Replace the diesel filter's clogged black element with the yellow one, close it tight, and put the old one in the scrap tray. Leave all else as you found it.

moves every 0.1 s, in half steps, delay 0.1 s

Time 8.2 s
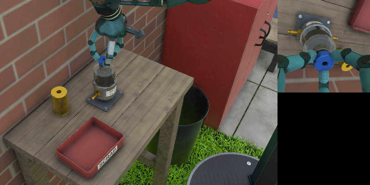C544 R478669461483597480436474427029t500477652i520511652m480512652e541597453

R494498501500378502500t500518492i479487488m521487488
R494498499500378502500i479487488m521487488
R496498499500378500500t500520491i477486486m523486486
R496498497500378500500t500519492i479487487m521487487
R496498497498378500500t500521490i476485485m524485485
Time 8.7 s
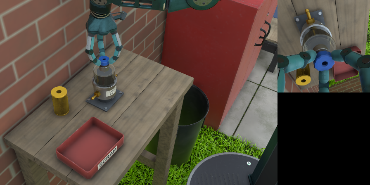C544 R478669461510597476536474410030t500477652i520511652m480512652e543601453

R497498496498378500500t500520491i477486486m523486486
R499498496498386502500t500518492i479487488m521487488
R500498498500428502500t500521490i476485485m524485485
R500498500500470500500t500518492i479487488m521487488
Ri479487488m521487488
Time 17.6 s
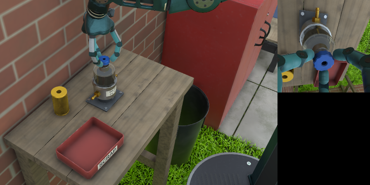C544 R478669461513596477550473418038t500472652i523513652m477513653e545603453

R506500499502626500500t500499501i502501501m497502500
R504500499500624500500t500498501i502501501
R504500497500624498500
R504498497500624498500
R504500497500626500500
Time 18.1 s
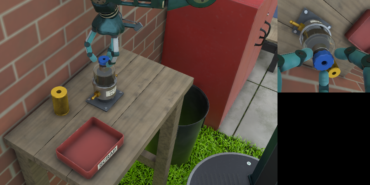C544 R478669461486597478447474419044t500470652i526515652m474515652e542599453

R502500498500626500500
R502500498500624500500
R500498498500624500500
R500500498500624500500
R498498498500626500500
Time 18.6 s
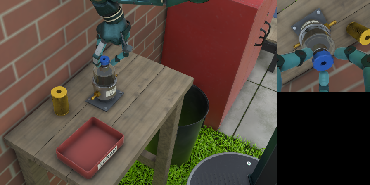C544 R478669461474596504404474512044t500470652i526515652m474515652e541596454

R498500498498626500500
R498500498498624500500
R498500500498624500500
R498500500500624500500
R498500500500626500500
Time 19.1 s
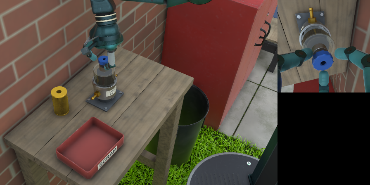C544 R478669461492597525469474591044t500470652i526515652m474515652e542598455

R496500499500626500500
R496502501500624500500
R496500503500624500500
R498500502500624502500
R499500504500624502500
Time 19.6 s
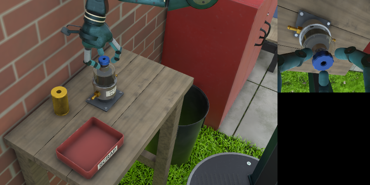C544 R478668461519596518569473567044t500470652i526515652m474515652e544601454

R500500502500616502500
R498498500500576502500
hold
hold
hold
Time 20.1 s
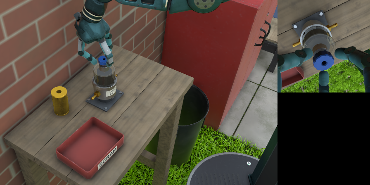C544 R478668461525597503596474510044t500470652i526515652m474515652e545603454

hold
Rt500503500i498499500m502499500
R500500500500498500500t500505500i496498500m504498500
R500500500500496500500t500505500m504498500
R500500500500486500500t500505500i496498500m504498500
R502500500500446498500t500503499i497498499m503498499
R504500497500402498500t500510496i487493494m513492494
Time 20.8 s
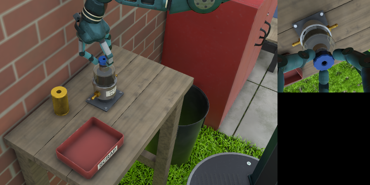C544 R478669461525597504596474514035t500475653i522513652m477513652e545604454

R503500496500380500500t500518492i478488488m522487488
R504498497498376500500t500520490i478487487m523486486
R506498497498376500500t500519491m522487487
R506498499500374500500i479488488
R506498501500374500500
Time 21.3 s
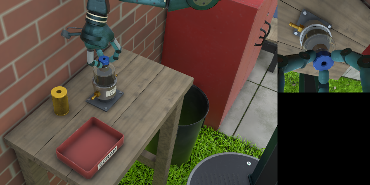C544 R478669461511597524540474588030t500477652i520511651m480512651e544602455

R506498501500376498500
R504498503502376498500
R504498503502374500500
R503498506500374500500
R503498506500376500500
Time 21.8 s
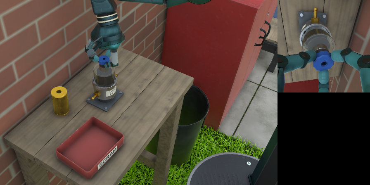C544 R478669460483597520438474574030t500477652i520511651m480512651e542597454

R501498506502376500500
R499498506502376500500
R499498506500376500500
R497498506500376502500
R497498504500374502500
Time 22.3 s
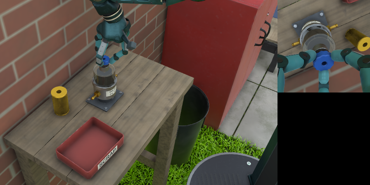C544 R478669461475597493406474477030t500477652i520511651m480512651e540595454

R495498505502374502500
R494498503502374502500
R494498501500376502500
R494498501500376500500
R494498499500374500500
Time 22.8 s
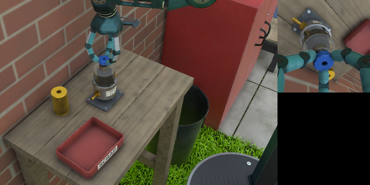C544 R478669461495597474480474405030t500477652i520511651m480512651e543600453

R494498499500374502500
R496498497498376502500
R497498496498376500500
R497498496500384500500i479487488m522486487
R498498498500424502500i479487488m522486487
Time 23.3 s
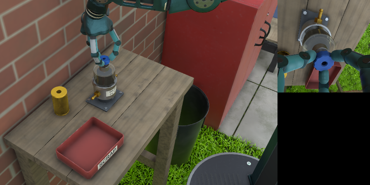C544 R478668461521596484576474441030t500477652i520511651m480512651e545603453

Rm522486487
Ri479487487m522486487
Ri479487487m522486487
Rt500514494i484490491m517489491
Rt500505499i494496498m506496498
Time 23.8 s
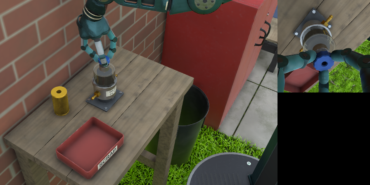C544 R478669461524597492592475470030t500477652i520511651m480512651e546604453

R500498500500502498500t500499500i501500500m499500500
R500498500500506498500t500499500
R500500500500514498500t500498499i501501499m499501499
R502500502500554500500t500498499i501501499m499501499
R504500501500598500500t500497500i502501500m497502500
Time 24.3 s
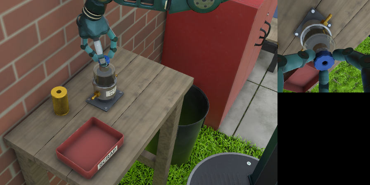C544 R477668461524597490589474462035t500474652i522513652m477513652e545603453

R506500503500620500500i502501500
R504500501500624500500m499501500
R504500501500624500500t500498500i502501500m499501500
R502500500500626500500i502501501m499501501
R504500499500626498500t500498501i502501501
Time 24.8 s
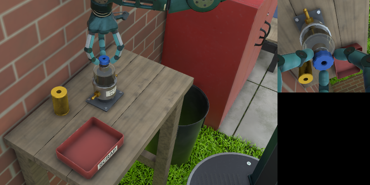C544 R478668461502597474509474404041t500471652i525514651m475514652e544602453

R504500499500624498500
R504500497500624500500
R502500498500626500500
R501500496500624498500
R502498498500624498500
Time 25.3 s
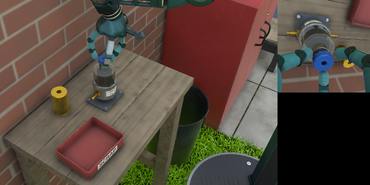C544 R478668461477596487417474450044t500470653i526515652m474515653e542598453

R502500498500624500500
R500500498500626500500
R500498498500626500500
R498498498500626500500
R498500498500624500500
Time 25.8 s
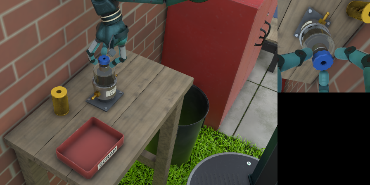C544 R478668461478596515419474553044t500470653i526515652m474515653e541596454

R498500500498624500500
R498500500498624500500
R496500501500626500500
R496500501500626500500
R496502501500624500500
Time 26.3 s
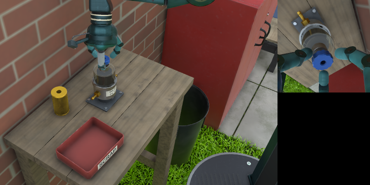C544 R478668461504596526512474596044t500470653i526515652m474515653e543599455

R498502502500624500500
R496500503500624502500
R498500502500624502500
R498500502500616500500
R498498500500576500500
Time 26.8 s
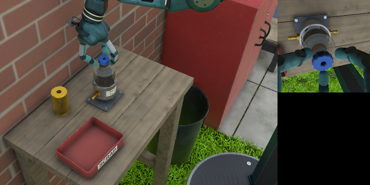C544 R478668461526596506594474523044t500470653i526515652m474515653e545603454

hold
hold
hold
R502500500500500500500
Rt500504500i498499500m503498500
R500500500500498500500t500506500i496498500m505497500
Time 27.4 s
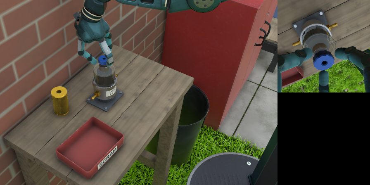C544 R478668461526597502596474510044t500470653i526515652m474515653e545603454

R500500500t500506500
R500500500500496500500t500504500i496498500m504498500
R502500500500486500500t500504498i496498498m505497498
R502500498500446500500t500511495i488493494m513493493
R504500497500402500500t500511495i488493494m514492493
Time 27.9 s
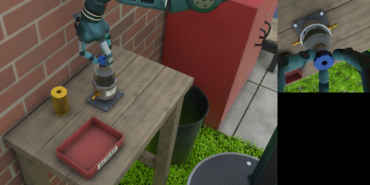C544 R478668461526597504596474514033t500475653i522513652m478512653e545603454

R504500497500380500500t500512495i487493494m514492493
R504498497500376500500t500515493i484490492m518490491
R504498499500376500500t500517492i481489490m521488489
R504498499500374500500t500519491i478487488m523487487
R504498501500374500500t500519491m523486486
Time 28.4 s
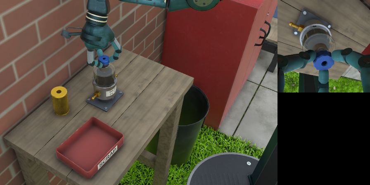C544 R478668460510597524540474588030t500477652i520512651m480512652e544602454

R504498503500374498500
R504498503500376498500
R503498504502376500500
R503498506502376500500
R501498506502374500500
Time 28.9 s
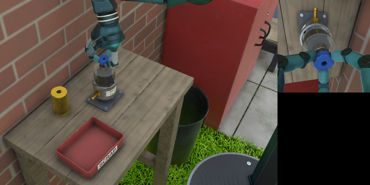C544 R478668460483597520438474574030t500477652i520512651m480512651e542598455

R499498506502374500500
R499498506502374500500
R497498504502374500500
R497498504502374500500
R497498504500376502500
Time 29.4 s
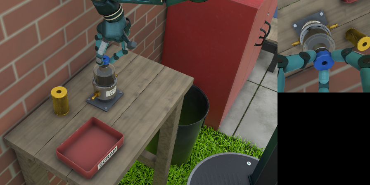C544 R478668461475597493406474477030t500477652i520512651m480511651e541596454

R494498503500376502500
R494498503500374502500
R494498501500374502500
R494498499500376502500
R496498499500376502500
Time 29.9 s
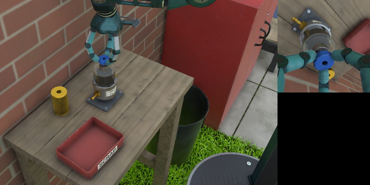C544 R478668461498596474491473404030t500477652i520512651m480511651e543600453

R496498499500374502500
R497498496500374500500i479487488m522486487
R497498496500376500500
R497498496500384500500
R500498498500424502500
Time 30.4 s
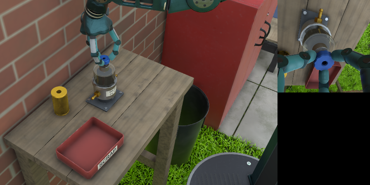C544 R478668461521596484576474441030t500477652i520512651m480511651e545602453

R500498500t500516493i482489490m519488489
R500498500498496500500t500512495i486491493m515490492
Ri486491493m515490492
Rt500513495i486491493m515490492
Rt500510496i489493494m512492494
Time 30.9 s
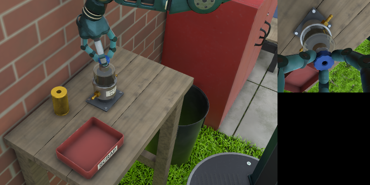C544 R478668461524597492592474470030t500477652i520512651m480512652e545603453

Rt500503499i496498499m504497499
R500498500500502500500t500499500i501500500m499500500
R502498500500504500500t500499500
R502500502500514500500t500498500i501501500m499501500
R502500502500548498500t500498500i502501500m498501500
R503500504500586498500t500497500i503502500m497502500
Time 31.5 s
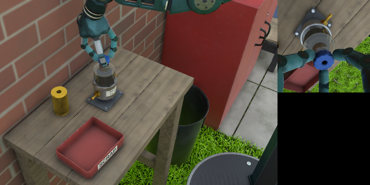C544 R478668461523597488586474456036t500474652i523513652m477513652e545603453

R503500504500606500500i502501499m498501499
R504502501500612500500i501501500
R504500499500612500500t500498500i501501500m498501500
R502500500500612500500
R502500500502610500500i502501501m498501501
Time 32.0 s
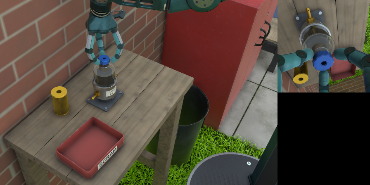C544 R478668461505596474521474406042t500471652i525514652m475514652e544602453

R504500499500610498500t500499500
R504498497500610500500
R502498500500610500500
R504500497500610498500
R502500498500612498500
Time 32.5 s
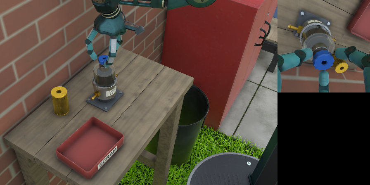C544 R478668461481596482432474431045t500469652i526515652m474515652e542599453

R502500498500612500500
R502500498500612500500
R502500498500610500500
R500498498500604500500
R500500500500566500500
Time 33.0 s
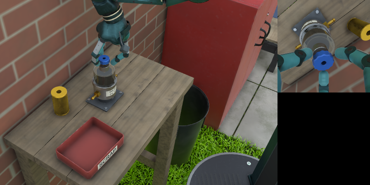C544 R478668461475597505405474519045t500469652i526515652m474515652e541596454

R500500500500526500500
hold
hold
Rt500502500i498499500m502499500
R500500502500496500500t500504500i496497500m504498500
R500500502500494500500t500504500
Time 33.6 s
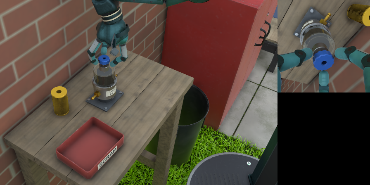C544 R478668461476597511411474538044t500470652i526515653m474515652e541596454

R500500502500486500500t500504500i496497500m504498500
R500500502500452500500t500504500i496498500m504498500
R500500502500414500500t500508497i489494495m511494495
R501498504500394500500t500517492i479488488m521488488
R499498504500390500500t500519491i477487486m522487487
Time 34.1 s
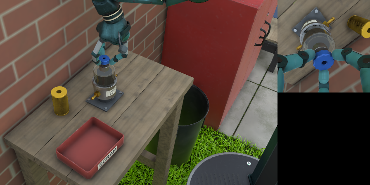C544 R478668461474597502404474506033t500475652i521512653m479512652e541596454

R499498504500388500500i477487486m522487487
R499496504500388500500t500519491i475486485m524486486
R496496503500388502500t500518491i477486486m522487487
R496498503500390502500t500519491i476486485m523487486
R496496501500390502500t500517492i477487487m521488488
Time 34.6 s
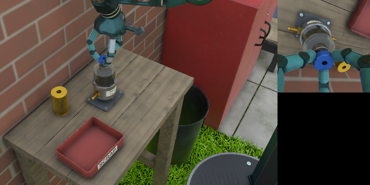C544 R478668461487597477450474417030t500476651i520512652m480511651e542599453

R496496501500388500500t500519491i475486485m523486486
R496498501500388500500t500517492i477487486m522487487
R496496499500388502500t500514494i481489489m518489490
R498496498500390502500t500516492i478487487m521488488
R498498498500390500500t500519491i476486485m523486486
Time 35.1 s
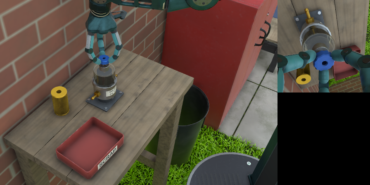C544 R478668461509597476534474410030t500476651i520512651m480511651e544601453

R500502498500390500500t500521490i474485484m525485484
R498502498500396500500
R500498500500434500500
R500494500500474500500
Rt500518492i477486487m522487487
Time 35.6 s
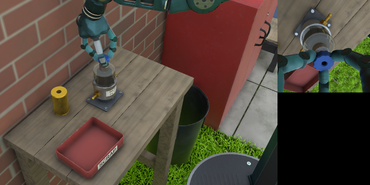C544 R477668461525597492591474468029t500477651i520511651m481511651e545603453

Rt500514494i482489491m517490491
hold
hold
R502480500
R504460501500502500500
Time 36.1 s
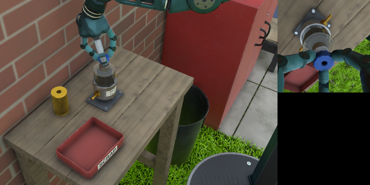C544 R478667461525597492592474470030t500476651i520512651m480511651e545603453

R515458504500504500500
R531476506500506500500
R550504510500510500500
R566534513500514500500
R573558515500520502500t500517492i479487488m520488489
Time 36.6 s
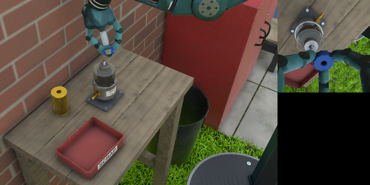C544 R485662463523597491590475464030t500476651i520511651m481511651e554614454

R573570515500522502500t500514494i483489491m516490492
R571578515500522500500m516490492
R566584513502524500500m516490492
R560586512502524502500m516490492
R556588511502522502500
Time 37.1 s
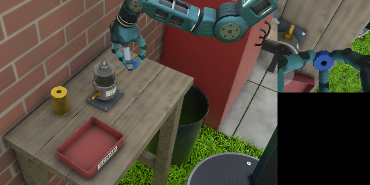C544 R502679466520597487582476449030t500476651i520511651m480511651e569627454

R550588510500520502500
R541586509500516500500
R527574507500512500500
R512556502502508502500t500515494i482489490m517489491
R504540501t500517492i479487488m520488489
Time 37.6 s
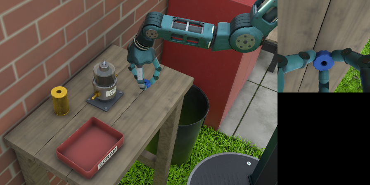C544 R513701468517597485573477436030t500476651i520511651m480511651e580634453

R502526500t500513494i483489491m516490492
R500512500500500500500i483489491m516490492
Ri483489491m516490492
Ri483489491m516490492
hold
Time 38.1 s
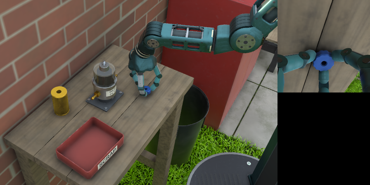C544 R514707469516597485572478434030t500476651i520511651m480511651e581634453

Rt500510496i487492494m512492494
Rt500504498i495497498m504497498
R500498500t500499500i501500500m499500500
R500496500t500499500
Rt500498500i501501500m499501500
R500496500t500498500i502501500m498501500
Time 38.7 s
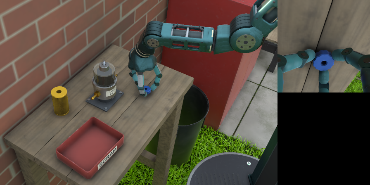C544 R514707469516598485572478434034t500474652i522512652m479512652e581634453

R500490500t500494500i506503500m494503500
R500472500500502502500t500489500i511506500m489506500
R496452499501504504500t500484501i514508501m486508501
R479428495504510512500t500482501i516509501m484509501
R464412491507516519500t500484500i515508500m485509500
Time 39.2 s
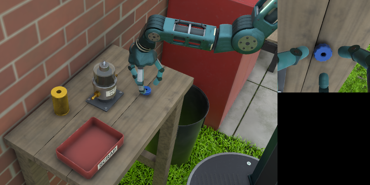C544 R513699468514598485571480433062t500460652i534519653m467519652e582634452

R452410488507522523500m490506500
R444416487507526525500t500496500
R440422486508526527500
R438428486510526529500
R433430485510526529500
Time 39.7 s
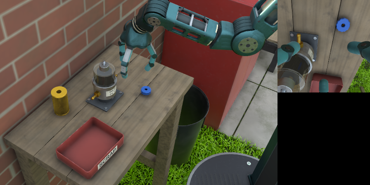C544 R499677465488599492558500418089t500447652i546526652m454526653e581634450

R431432483508524527500
R433444483507520523500
R437460484506516517500
R452484488504510512500
R469510494501506508500
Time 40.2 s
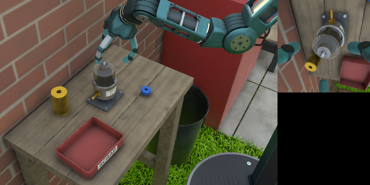C544 R481663461468595503540516410089t500447653i546526652m454526653e572629445

R486544498501504504500
R496566499
R502572500
R502562500
R502544500
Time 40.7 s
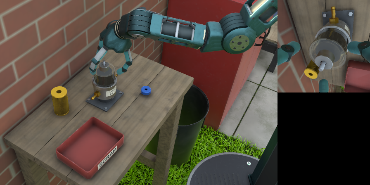C544 R478676461466594503537517409089t500447653i546526652m454526653e571629444

R500528500
R500514500
hold
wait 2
Rt500506500i495497500m505497500
Rt500511500i490494500m510494500
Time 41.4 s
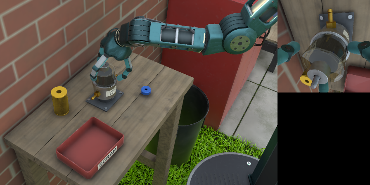C544 R479681461465594504537517409089t500447653i546526652m454526653e571629444

Rt500512500i490494500m510494500
Rt500502500i497498500m503498500
Rt500506498i491495498m508495498
Rt500513496i483490495m517490495
Rt500517495i478487493m522487493
